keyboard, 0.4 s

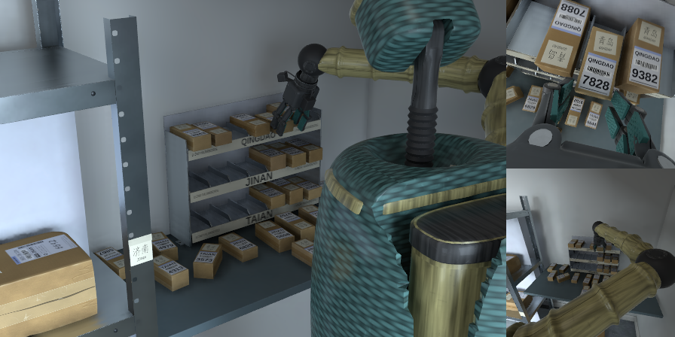R 96 586 1908, -27 89 38, 81 0 59, 66. Base. Camera 910, 0 35 94, 100 1 0

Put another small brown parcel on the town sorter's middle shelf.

> d36 r2 s9
